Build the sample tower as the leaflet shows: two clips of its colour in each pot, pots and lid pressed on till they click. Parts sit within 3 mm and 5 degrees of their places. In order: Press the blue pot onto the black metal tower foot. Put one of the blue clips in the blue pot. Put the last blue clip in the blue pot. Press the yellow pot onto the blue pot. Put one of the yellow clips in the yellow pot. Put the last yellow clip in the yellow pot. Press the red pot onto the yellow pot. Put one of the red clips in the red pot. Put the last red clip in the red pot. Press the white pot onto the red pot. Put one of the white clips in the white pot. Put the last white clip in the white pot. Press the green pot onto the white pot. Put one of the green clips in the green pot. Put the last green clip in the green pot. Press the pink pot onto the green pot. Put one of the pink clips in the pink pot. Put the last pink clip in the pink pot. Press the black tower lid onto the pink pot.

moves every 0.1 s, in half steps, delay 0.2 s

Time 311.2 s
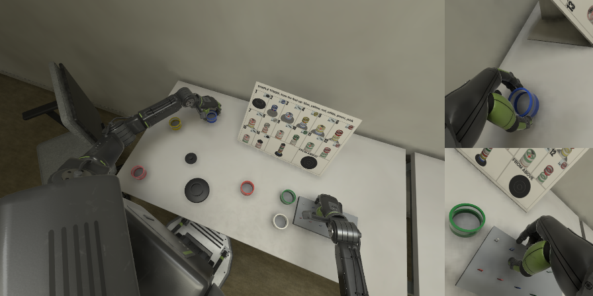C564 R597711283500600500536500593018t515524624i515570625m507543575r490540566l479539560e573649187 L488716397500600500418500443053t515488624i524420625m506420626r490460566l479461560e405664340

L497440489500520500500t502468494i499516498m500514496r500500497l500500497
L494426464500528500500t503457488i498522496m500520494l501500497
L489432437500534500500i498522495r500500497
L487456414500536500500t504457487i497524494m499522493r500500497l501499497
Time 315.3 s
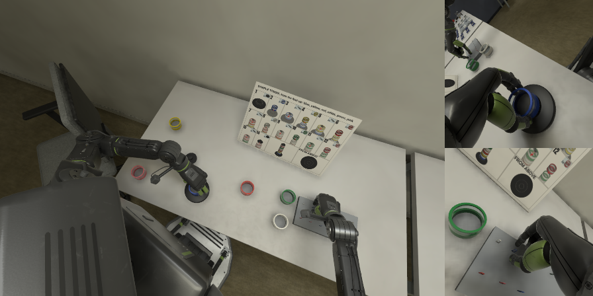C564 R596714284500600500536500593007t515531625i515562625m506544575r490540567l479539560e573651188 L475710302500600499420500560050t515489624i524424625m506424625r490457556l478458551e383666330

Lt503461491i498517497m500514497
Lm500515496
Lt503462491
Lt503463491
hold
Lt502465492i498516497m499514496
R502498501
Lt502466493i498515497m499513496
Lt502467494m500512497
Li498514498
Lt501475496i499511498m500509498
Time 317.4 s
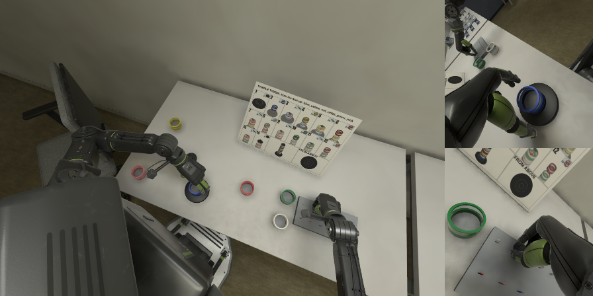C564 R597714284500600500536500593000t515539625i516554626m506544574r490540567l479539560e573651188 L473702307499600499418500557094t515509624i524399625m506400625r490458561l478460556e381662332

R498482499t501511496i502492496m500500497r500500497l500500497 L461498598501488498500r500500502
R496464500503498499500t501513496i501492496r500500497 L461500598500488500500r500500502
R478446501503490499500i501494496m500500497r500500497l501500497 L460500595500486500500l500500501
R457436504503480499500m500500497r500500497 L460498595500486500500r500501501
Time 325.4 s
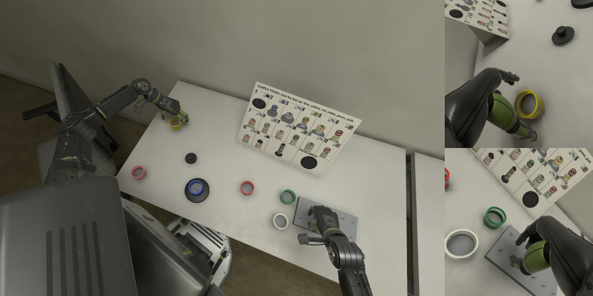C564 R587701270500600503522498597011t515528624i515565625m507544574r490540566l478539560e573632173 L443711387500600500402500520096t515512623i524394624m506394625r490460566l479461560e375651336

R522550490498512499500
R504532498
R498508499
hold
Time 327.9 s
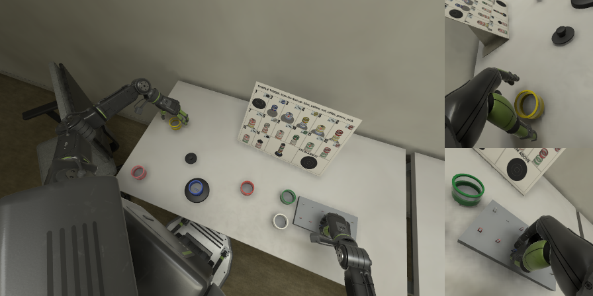C564 R601714266500600500536500593001t515535624i516557625m507544574r490540566l478539560e572638176 L443711387500600500402500520096t515512623i524394624m506394625r490460566l479461560e375651336

Rt500503501i501495500
Rt500503501i500497500
Rt500504500
R498494499t500503499i500497499
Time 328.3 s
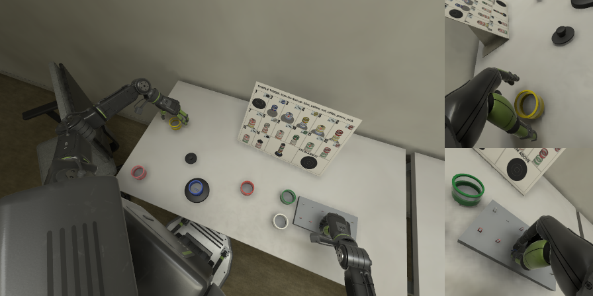C564 R601714266500600500536500593000t515538624i517553626m507544574r490540566l478539560e572638176 L443711387500600500402500520096t515512623i524394624m506394625r490460566l479461560e375651336

R498476499500498500500t500506497i501492497m500500499r500500499l501500499
R494456501501496498500t501510496i502488496m500500497r500500497l501500497
R470440507503488499500t501512496i502488496
R442434514503480499500m500500497r500500497l501500497
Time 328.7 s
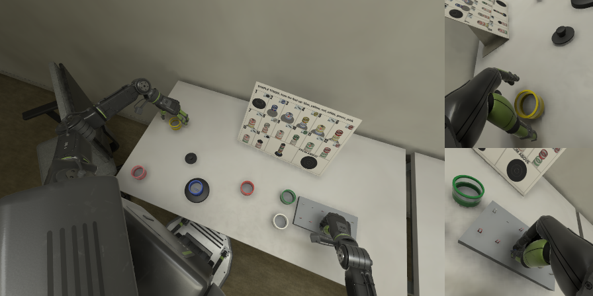C564 R601711266500600500536500593000t515539624i517551625m507544574r490540565l479539559e572636175 L443711387500600500402500520096t515512623i524394624m506394625r490460566l479461560e375651336

R418452522503476499500m500500497r500500497l501500497
R403476527503474499500t502512496m500500497r500500497
R396488532504474500500m500500497r500500497l500500498
R394492531504474500500
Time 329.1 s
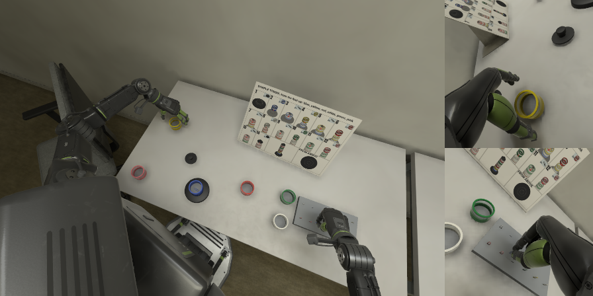C564 R590700270501600502524498597000t515539624i517550625m507544570r490540562l479539555e573632173 L443711386500600500402500520096t515512623i524394624m506394625r490460566l479461560e375651336

R395492529503474502500m500500497r500501497l500501498e504530521
R397492530503474502500e505534526
R397490530504474500500m500500497
R395490529504476500500r499501499l500501499
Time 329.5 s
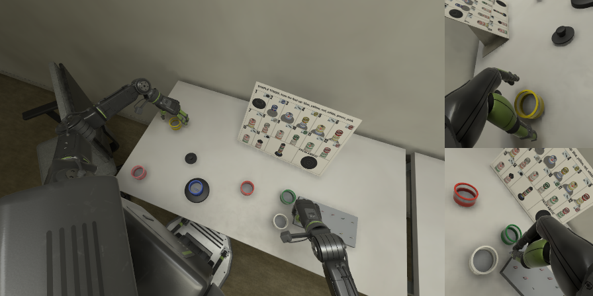C564 R567698277501600505504495600000t515539624i517550625m507544567r491540559l479539553e573637176 L443711387500600500402500520096t515512623i524394624m506394625r490460566l479461560e375651336

R395492529504476500500
R398492529503474502500m500501499r499501499
R398490529505474503500
R398490529506474501500m500501499r500501499l500501499
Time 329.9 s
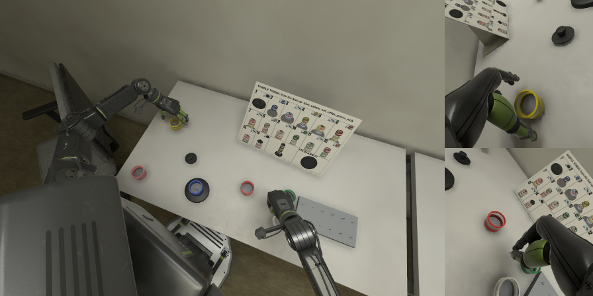C564 R541697285499600508483492598000t515539624i517550625m507544564r490542557l479541551e573651188 L443711387500600500402500520096t515512623i524394624m506394625r490460566l479461560e375651336

R398492529504474500500
R395492529503474502500
R398490529503476502500
R398490529503476502500
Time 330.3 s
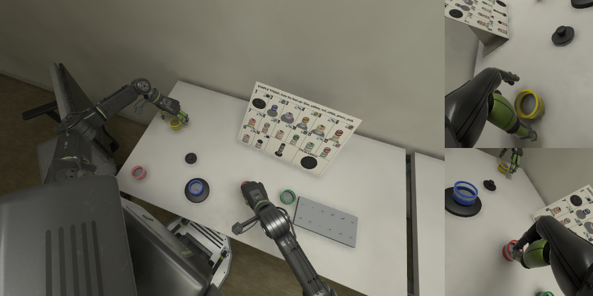C564 R519695293496599511464489592000t515539624i517550625m507545563r490542556l478542551e569664204 L443711387500600500402500520096t515512623i524394624m506394625r490460566l479461560e375651336

R398490529503474502500
R399492527505474503500
R398490529505474503500
R403490527502476504500
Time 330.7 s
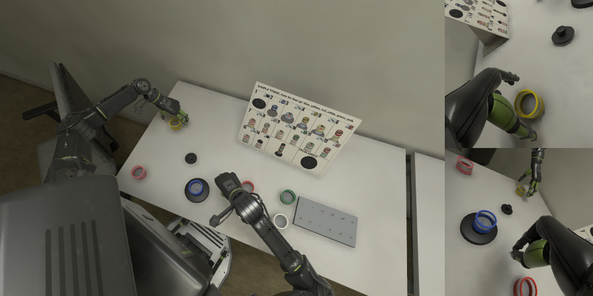C564 R499694299494599512449487585000t515539624i517550625m507545563r490542556l478542551e563671219 L443711387500600500402500520096t515512623i524394624m506394625r490460566l479461560e375651336

R420492523502480504500
R441494515503486502500
R471496505
R491498499502498501500
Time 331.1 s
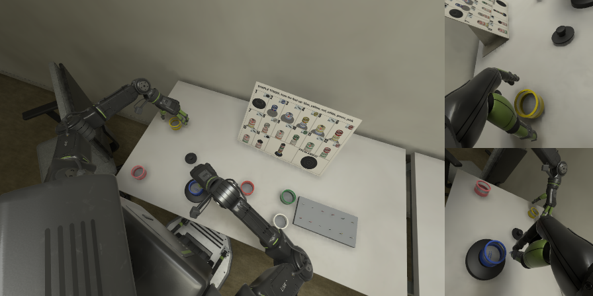C564 R478692306489599512435484574000t515539624i517550625m507545563r490542556l478542551e553676236 L442711387500600500402500520096t515512623i524394624m506394625r490460566l479461560e375651336

hold
R502498497
hold
hold
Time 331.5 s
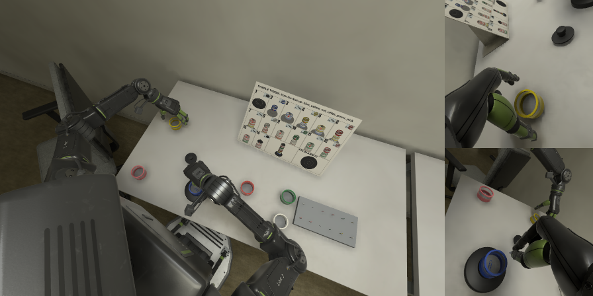C564 R474692307488598513433483572000t515539624i517550625m507545563r490542556l478542551e551676239 L443711387500600500402500520096t515512623i524394624m506394625r490460566l479461560e375651336

hold
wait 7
Rt503512496i502490496r500501500
R500502496 L499500497t500489502i500505501m500506500
R502530489 L499510494t500482502i500512501m500512500
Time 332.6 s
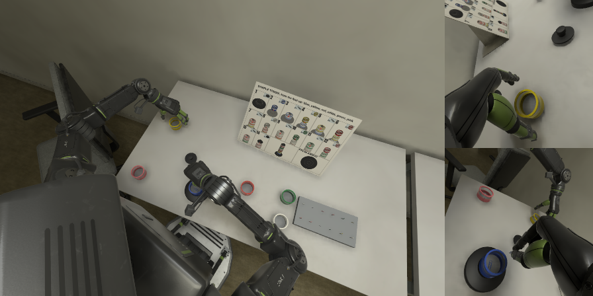C564 R474692307488598513433483572000t515539624i517550625m507545563r490542556l478542551e551676239 L443711387500600500402500520096t515512623i524394624m506394625r490460566l479461560e375651336

R503558483 L496518491t500484501i500513500m500512500
R502566485 L498518492t500489500i500511500m500512500
R501560491t502509497i501492497 L500512496t500489500i500512500m500512500
R500534496t500503499i500497499 L499506497t500488500i500513500m500512500
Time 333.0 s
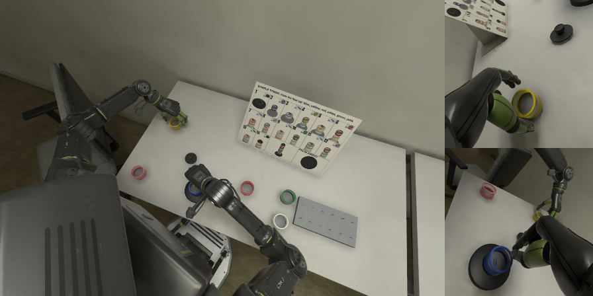C564 R474698305488598513433483572000t515540624i517551625m507545563r490543556l478542551e551678234 L442714386500600500402500520076t515497625i524406625m506405625r490460566l479461560e375652335

R501508498t500499500i500501500 L499504497t500494500i500512500m500512500
R501494498t500497500i500503500 Lt500501500i501500500m500505500
R501490498t500495500i500505500 L501496498500502500500t501492499i500503500m500502500l500500499
R502474497500502500500t500494500i499508500m500499505r500498503l500498504 L500472496500508500500t502474495i499509499m500508498r500500498l500500498
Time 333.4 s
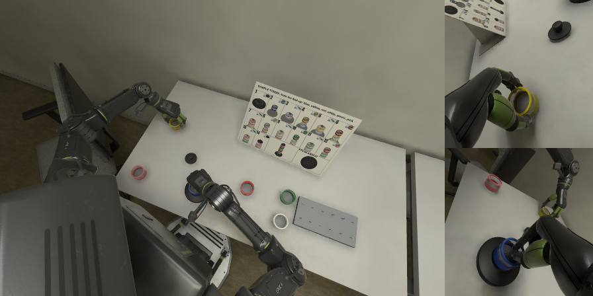C564 R474707305488598513433483572000t515539624i517552626m507545563r490543556l478542551e550680230 L442716386500600500402500520053t515487625i524419625m506418625r490460566l479461560e376653335

R508456495500504500500t500495500m500497505r500499503l500499503 L504442490500514500500t503460489i498519497m500516496r500500497l501500497e494474510
R531442488498510499500t500494500i498509500m500499507r500498507l501498505 L510420473502520501500t503459487i498521496m500519494r500500497
R559438480497518498500r500500504l501499503 L520420449500524500500t504458486i498524495m500522493r500500497l501499497
R583450471497522498500m500501504r500500502 L529442426500526500500m499523493r500500497
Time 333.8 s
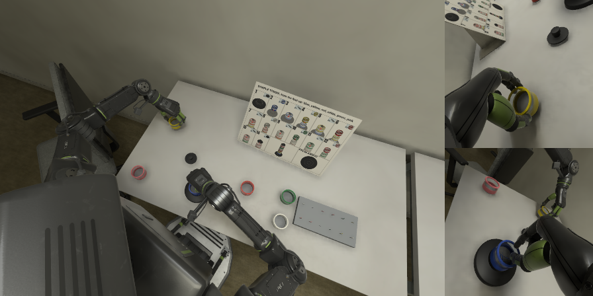C564 R475702304489598513434483573003t515533624i516559625m507544567r490542558l478540553e551679232 L442710385500600500403500526050t515484624i524419625m506419625r490460564l479461558e375651336

R598468467497522498500r500500502l500500502 L535464413500526500500t504459487m499522494r500500497l500500498
R604478465497522498500m499500502 L536478407499526502500t504463489i497521496m499519495r500500497l500500498
R605478466497522498500m499500502r500500502l500500502e555446421 L536482403497526501500t503467491i497518497m500517496l500500498
R604480468497520498500r500500502l500500502 L535484404498526499500t503471493i498515498m500514497r500499497l500499498
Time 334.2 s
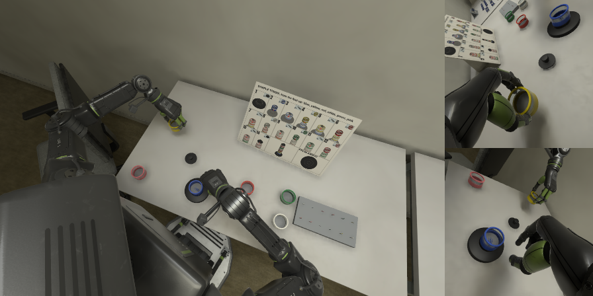C564 R492691299492599512445485582010t515529624i515565625m507544572r490541563l479539557e561673223 L448698371500600501410500544049t515484624i525420625m506419625r490460560l479460555e371646335

R604480468497520498500 L537486405500526500500t502474494i499514498m500513497l500499498
R605484466497522498500m500500501r500499501 L538486404500526500500t502476495i499513498m500512497
R605488466498522499500 L537484405498524499500t502477495r499499499l500499499
R607492467497522498500 L537484405497524501500t502475495i498514498
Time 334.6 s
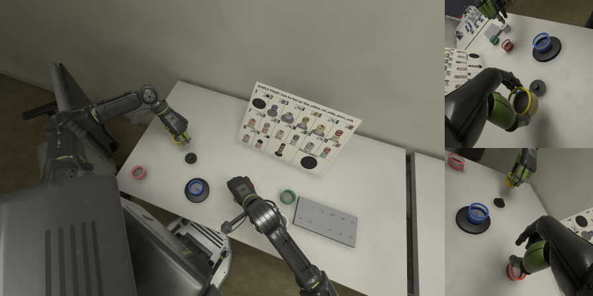C564 R518686291495599511461488591011t515529624i515566626m506544574r490541566l478539559e573657200 L457694348500600501422499563050t515485624i524420625m506419625r490459557l479459552e372647335

R607494467497522498500 L536486407499526502500t502471494i498515498m500514497r500498499
R604500468496522500500 L536486407500526500500t503466491i498518497m500516496
R607504467496522500500 L536484407498526499500t503464490m500517496
R605508466497522498500 L536484407498524499500
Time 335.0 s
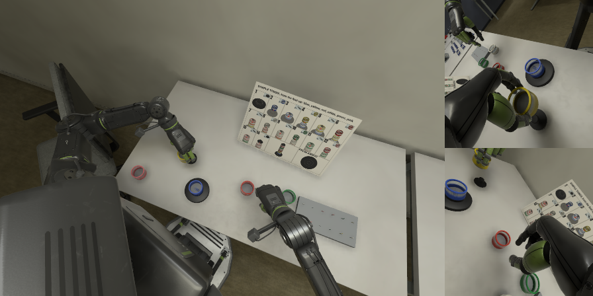C564 R542685283498600509477490597011t515529624i515566626m506544574r490540566l478539559e575642183 L465691327500600501436499576050t515485624i524420625m506419625r490458556l478459551e380653337

R604510468498522499500 L535486409500524500500e564526514
R604514468498522499500 L528488423500520500500
R604518468497522498500 L519490446498514499500t503466491
R602524469496522500500 L509494470498508499500t503467491m500516496
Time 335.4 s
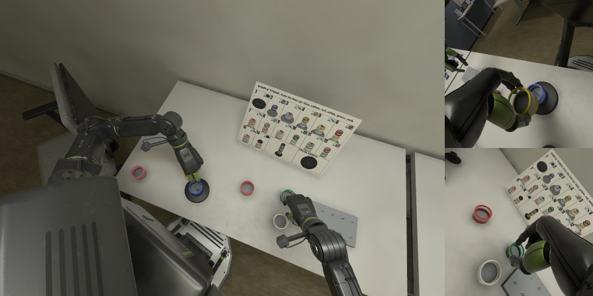C564 R562687277499600507491493599011t515529624i515566626m506544574r490540566l478539559e573632175 L472688309500600501449499586050t515485624i524420625m506419625r490457556l478459551e390658339

R600526468496522500500 Lt503468492i498517497
R600526468497522498500 Lt503469492i498516497m500515496
R602526469497522498500 Lt503470493i498516498
R601528470496522500500
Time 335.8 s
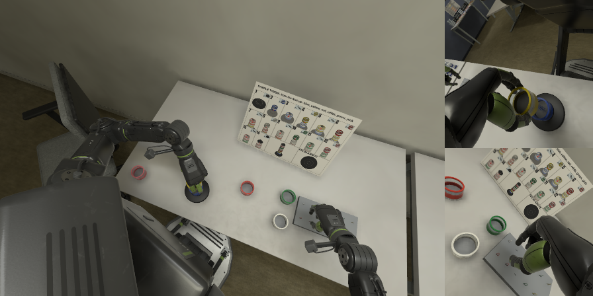C564 R585692270500600505508495600011t515529624i515566626m506544574r490540566l478539559e572627171 L475687302500600501455500589050t515485624i524420625m506419625r490457556l478459551e396660340

R599532469496522500500
R591544471497522498500
R576558476497522498500
R546560486498516499500
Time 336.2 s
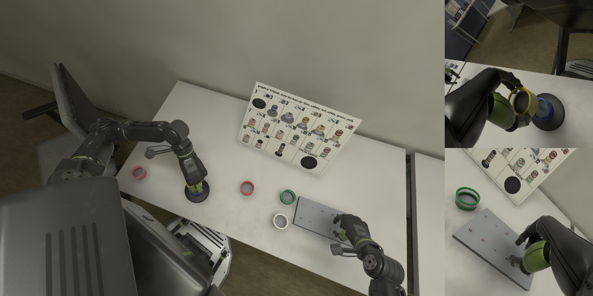C564 R610700262500600502526498596011t515529624i515566626m506544574r490540566l478539559e573632174 L475687302500600500455500589050t515485624i524420626m506419625r490457556l478459551e396660340

R518552494498510499500
R501530498
R497508501
hold
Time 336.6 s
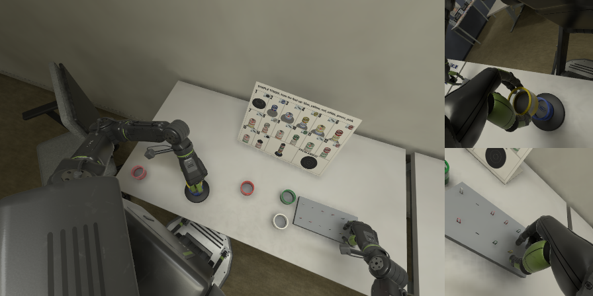C564 R620713259499600500536500593011t515529624i515566626m506544574r490540566l478539559e573639177 L475687302500600500455500589050t515485624i524420626m506419625r490457556l478459551e396660340

hold
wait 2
L496498500
R496494502 L496500500
hold
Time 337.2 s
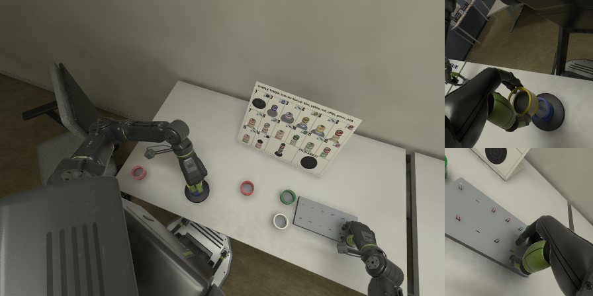C564 R620713259500600500536500593011t515529624i515566626m506544574r490540566l478539559e573639177 L475687302500600500455500589050t515485624i524420626m506419625r490457556l478459551e396660340

hold
L497498501
hold
R497498498 L496512500
R495500497 L494536501
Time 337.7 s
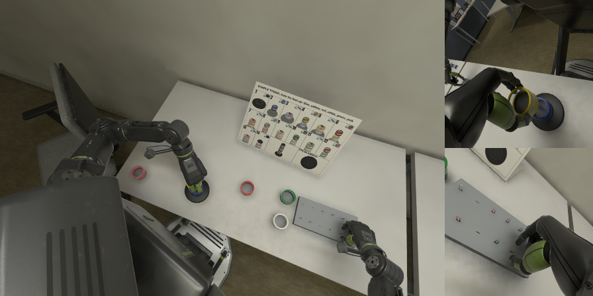C564 R619713259500600500536500593011t515529624i515566626m506544574r490540566l478539559e573639177 L474687302500600500455500589050t515485624i524420626m506419625r490457556l478459551e396660340

R493500496t500503499i500496499 L494550501
R494500499t501507498i501492498m500500498r500500498l501500499 L496550500500500500500
R497500501t500502500i500498500m501500500r499500500l501500500 L496538500
Rt500504499i500497499m500500499r500500499l500500499 L498522499
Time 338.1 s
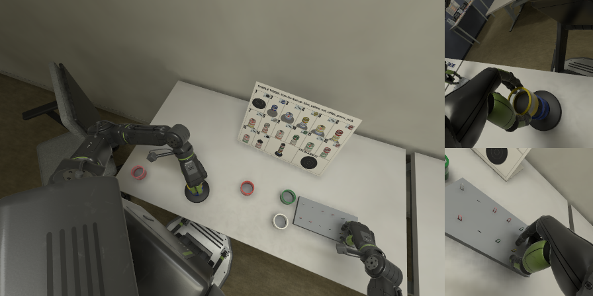C564 R619713259500600500536500593006t515532623i516562625m506544574r490540565l479539559e573638177 L474697302500600500455500589050t515485624i524420626m506419625r490457556l478459551e393663337

R498498499t500507498i501493498m500500497r500500497l500500497 L497510501500500500500
Rt500499500i500500501m500500501r500500501l500500501 L497508501
Rt500501500i500499500m500500501r500500501l501500500 L497508501
Rt500494502i499506501m500500502r500500502l500500502 L498508499
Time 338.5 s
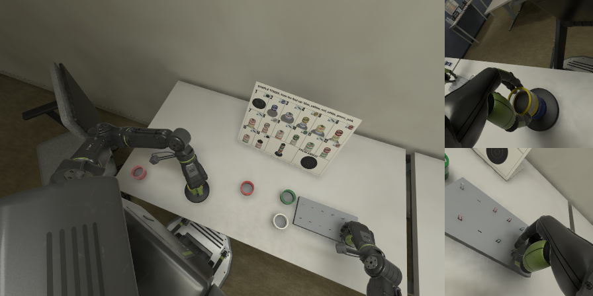C564 R619714259500600500536500593000t515537622i516557624m506543572r490540564l479539557e573639177 L474701302500600500455500589050t515485624i524420626m506419625r490457556l478459551e393664336

Rr500500501l500500501 L498506499
Rm500500501 L498508499
Ri500501501 L497512501
L497514501
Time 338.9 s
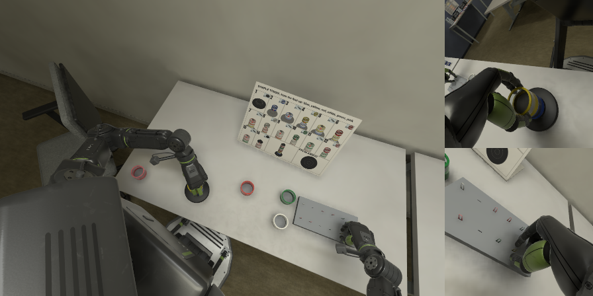C564 R619714259500600500536500593006t515532624i515562625m506544574r490540566l478539559e573639177 L474702302500600500455500589050t515485624i524421626m506420625r490457556l478459551e392664336

hold
Lt502468492
hold
Lt502466491i498517497m499516497
Lt503465491
L497512501t501482497i499509499m500508499
L497510501t501500500i500499500m501500500
Rt500505500i501494500 L497506501t500502500i500498500m501498500
L497502501t500504500i500496500m500496500
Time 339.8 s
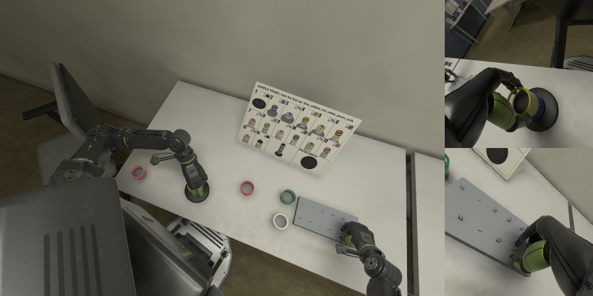C564 R619714259500600500536500593007t515531624i516562626m507544574r490540566l478539559e573639177 L474702302500600500455500589052t515487624i524420625m506420625r490457556l478459551e392664336

Ri501494500 L497486501500496500500t500510500i500490500m500490500r500501502l500501501
Rt500504500i500494500 L497466501500492500500t500522499i500478499m500478500r500503503l501503503
Rt500504500i500494500 L499452509500482500500t500517500i500483500m500484501r500502506l500502505
L501446524500472500500m500492500r500501504l500501503
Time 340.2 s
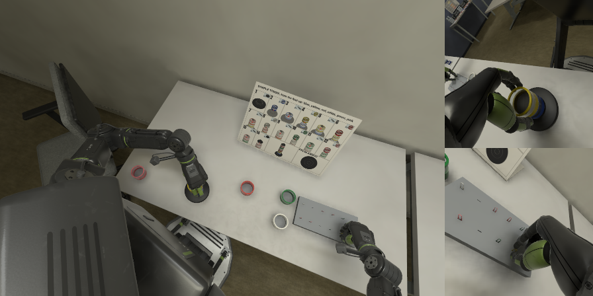C564 R619714259500600500536500593000t515536624i516556626m506544574r490540566l478539559e573639177 L474699302500600500453500588077t515499625i524407626m507407625r490459558l478460552e392664336

Rt500504500 L503452542500466500500t500501500i499500500r500500503l500500502
Rt499500500i501497499 L502468558500462500500r500500502l501500502
R496486500t500504498i501493498m500500499r500500499 L504484566501462498500
R496468500500498500500t501509496i502490496m500500497r500500497l501500497 L505490569501462498500r500500502l500500502
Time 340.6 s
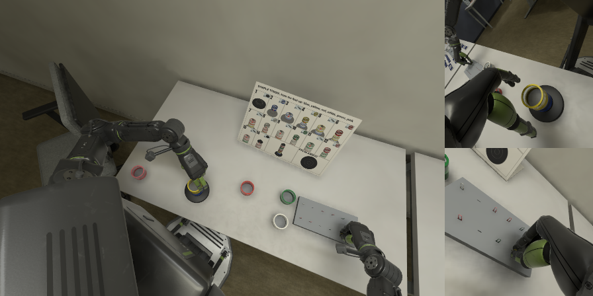C564 R619714259500600500536500593000t515539625i517552626m506544574r490540566l478539559e573639177 L475690309500600500435500576094t515508624i524399625m507399625r490460562l478461556e390660338

R485446502500490500500t501512496i502488496 L505492569500464500500r500500502l500500502
R461430509503478499500m500500497r500500497 L506492567500464500500r500500502
R436436519503468499500m500500497r500500497l501500497 L505490569501462498500r500500502l500500501
R413456526503466499500m500500497 L505490569501462498500
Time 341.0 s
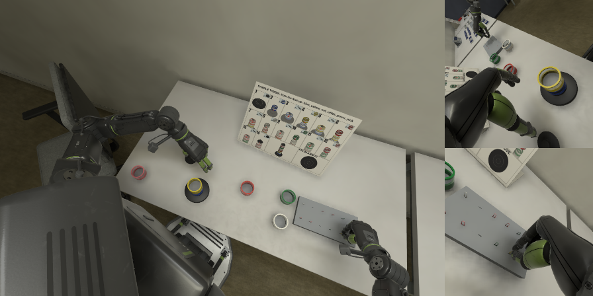C564 R615704260500600501529499596000t515540624i517550625m507544571r490540563l479539557e573633174 L477688326500600499414500552094t515508624i523399625m507399625r491460565l479461559e384655338

R398472531504466500500m500500497r500500497 L506492570500464500500
R396482532504466500500m500500497r500501497l500500498 L506492570502464501500
R397484530504466500500 L507492568503462499500
R395484529503466502500t502510497m500500497r500501498l500501498 L505492569503462499500
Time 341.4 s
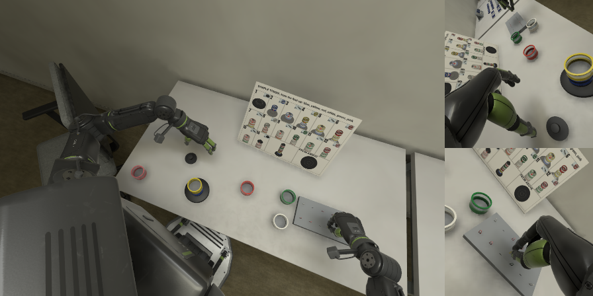C564 R598697266501600503506497600000t515540624i517550625m507544568r490540560l479539554e572630172 L479687340500600499404500529094t515508624i523399625m507399625r491460566l478461559e383654339

R394484531503466502500 L504492561501466498500
R396484532503466502500e506524520 L505492550501474498500
R396484532503466502500t502511496m500501498r499501499l500501499e508528526 L502494532500482500500
R397482530503464502500 L499496513
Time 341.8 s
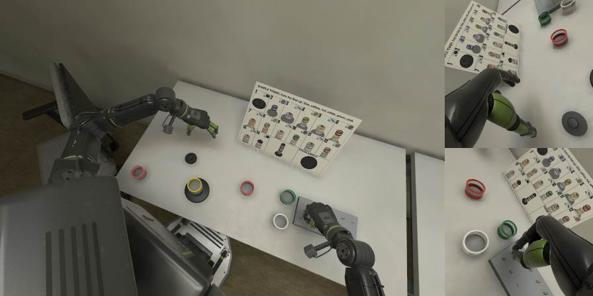C564 R575694273499600506480494598000t515539624i517550625m507544564r490541557l479540552e573632174 L480686354500600500400500503094t515508624i523399625m507399625r491460566l478461559e384653339

R395484529503464502500
R397484530503466502500r500501499l500501499
R397484530503468502500
R397484530503466502500
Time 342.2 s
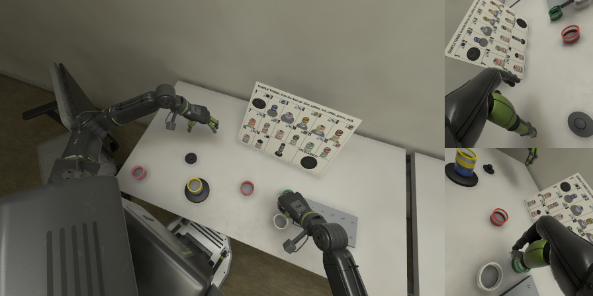C564 R550691281497600507453492588000t515540624i517550625m507545563r490542556l478541551e575642183 L481685357500600500400500497094t515508624i523399625m507399625r491460566l478461559e385653340

R397482530502466504500
R397484530502466504500
R397484530502466504500
R398484529502466504500
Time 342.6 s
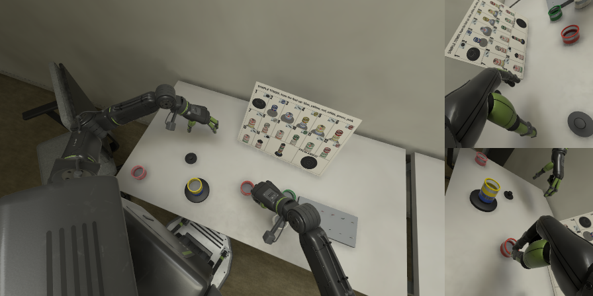C564 R527688289493599508432489572000t515540624i517550625m507545563r490542556l478542551e574653199 L481685357500600500400500497094t515508624i523399625m507399625r491460566l478461559e385653340

R398484529503466502500
R398486531502466504500t503511496r500501500
R398488531502466504500
R398490529502466504500
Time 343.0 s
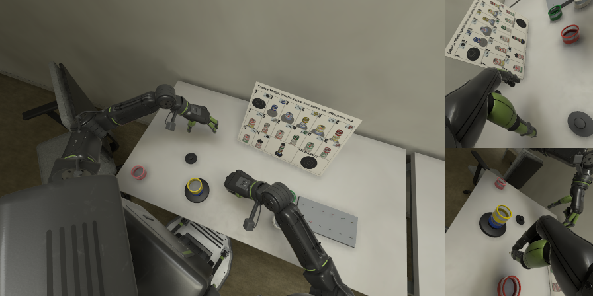C564 R505685296489599507416487552000t515540624i517550625m507545563r490542556l478542551e570662221 L480685357500600500400500497094t515508624i523399625m507399625r491460566l478461559e385653340

R397492530502466504500
R399494530502468504500
R409494526502470504500
R430496518502476504500
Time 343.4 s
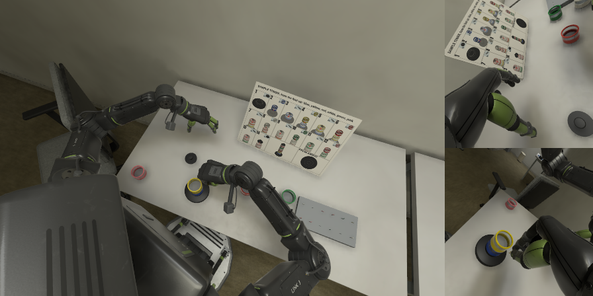C564 R482683303485599504405484529000t516540624i517550625m507545563r490543556l478542551e559665244 L480685357500600500400500497094t515508624i523399625m507399625r491460566l478461559e385653340

R459498510501486503500
R485498502
R498496499502500501500
hold
